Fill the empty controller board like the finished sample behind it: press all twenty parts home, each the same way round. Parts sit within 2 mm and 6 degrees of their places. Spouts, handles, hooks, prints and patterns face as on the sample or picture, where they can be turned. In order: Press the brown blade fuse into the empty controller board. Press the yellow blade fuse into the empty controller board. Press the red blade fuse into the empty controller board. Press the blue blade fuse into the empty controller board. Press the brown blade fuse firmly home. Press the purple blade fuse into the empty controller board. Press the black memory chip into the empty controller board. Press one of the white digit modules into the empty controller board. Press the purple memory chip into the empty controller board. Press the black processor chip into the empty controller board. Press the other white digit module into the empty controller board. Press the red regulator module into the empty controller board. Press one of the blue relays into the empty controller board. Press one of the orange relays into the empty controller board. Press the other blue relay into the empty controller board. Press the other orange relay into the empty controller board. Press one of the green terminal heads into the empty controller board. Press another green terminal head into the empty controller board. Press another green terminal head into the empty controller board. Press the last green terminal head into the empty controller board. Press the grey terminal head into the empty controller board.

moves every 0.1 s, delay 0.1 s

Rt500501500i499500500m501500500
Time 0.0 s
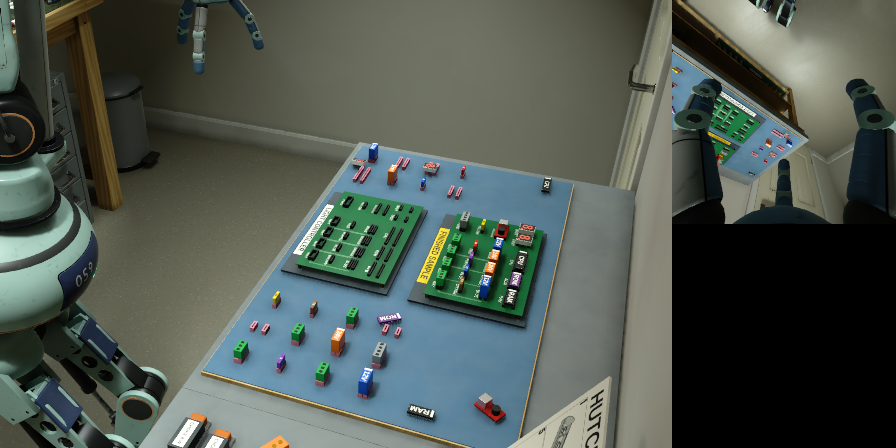C535 R448630573500600500516500599142t500418647i571541647m429541647e373552529

R499500492500505500500t500512500i490494500m510494500
R499500479500512500500
R498500467500516500500t500511499i491495499m509495499
R497500459500517500500t500507499i491495499m509495499
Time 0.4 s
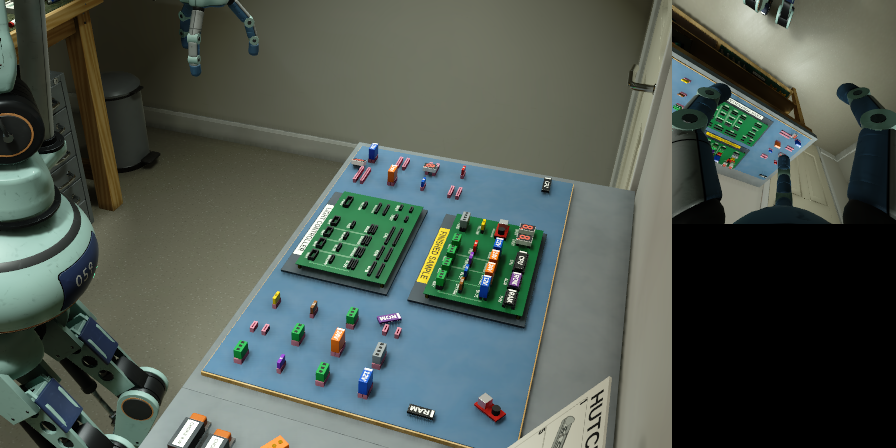C535 R448630567500600501528499596126t500429647i561535647m439535647e371552528

R498500456500517500500t500506500i490495500m510495500
R498500455499517500500t500505500i490494500m510494500
R498500455499517500500t500505500i489494500m511494500
R497500454499518500500t500507500i490494500m510494500
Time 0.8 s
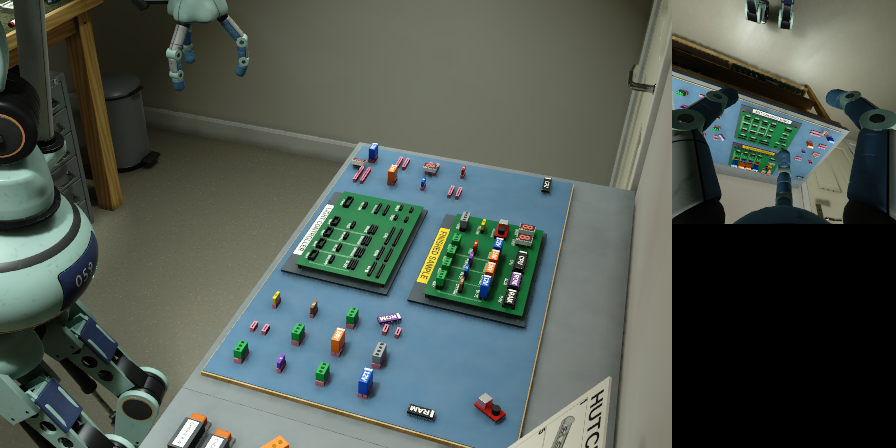C535 R446630548501600501551499586104t500437647i550529647m450529647e363552528

R498500455499518500500t500508500i490494500m510494500
R498500456499517500500t500509500i490494500m510494500
R498500455499517500500t500509500i490494500m510494500
R498500455499517500500t500509500i490494500m510494500
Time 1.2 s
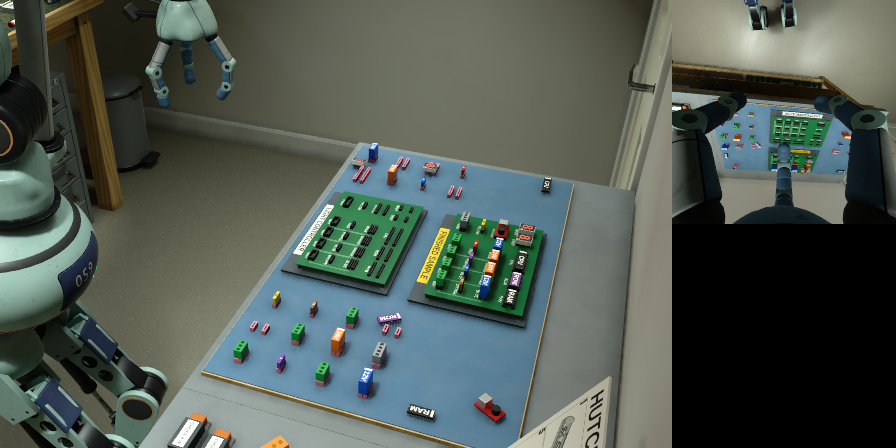C535 R445630528501600501572499570079t500446647i539522647m461522647e359552532

R498500455499517501500t500510500i490494500m510494500
R498500454499518501500t500512500i490494500m510494500
R498500454499518500500t500512500i489494500m511494500
R498500454499517500500t500512500i489494500m511494500
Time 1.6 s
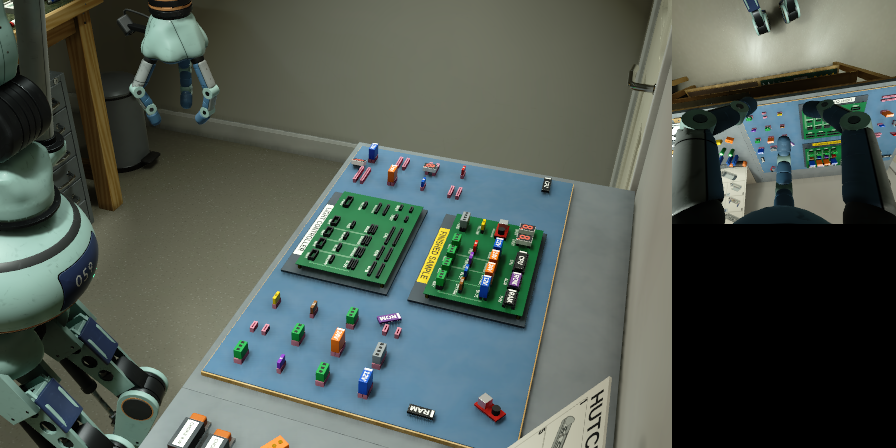C535 R444630508500600501588499548053t500459647i527516647m473516647e362551536

R498500454499517500500t500512500i494496500m506496500
R499500454499517500500t500512500i495497500m505497500
R499500455499517501500t500512500i497498500m503498500
R498500454499518501500t500505498i491495497m509495497
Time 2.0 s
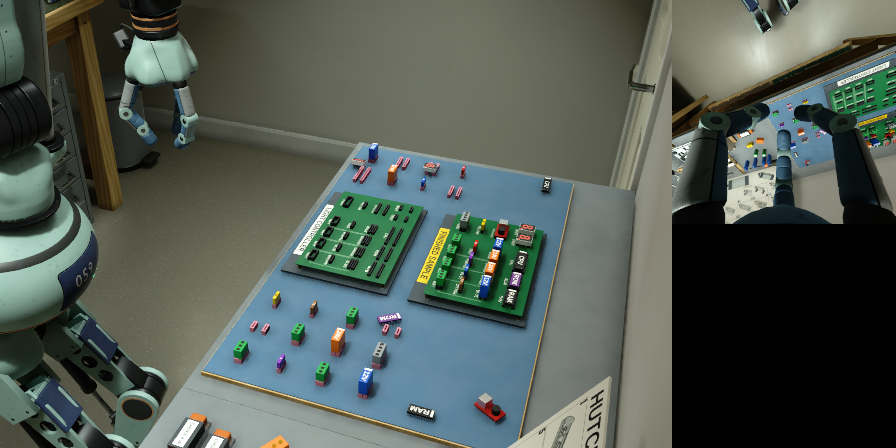C535 R443630488501600501597499525030t500474647i519511647m481511647e370552536

R498500454499518500500t500516492i476486486m524486486
R498500455499517500500t500506498i492496497m508496497
R499501460499517500500t500514495i486492491m514492491
R499501468499517500500t500494503i505505503m495505503
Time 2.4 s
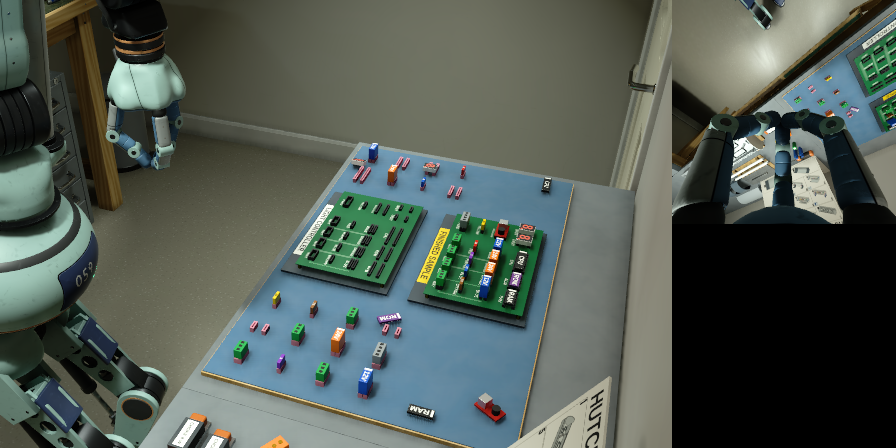C535 R442630469500600501600500498002t500487642i507502642m493502642e379553530

R499500481499513500500t500493504i510507505m490507505
R500500493
R500500499
hold
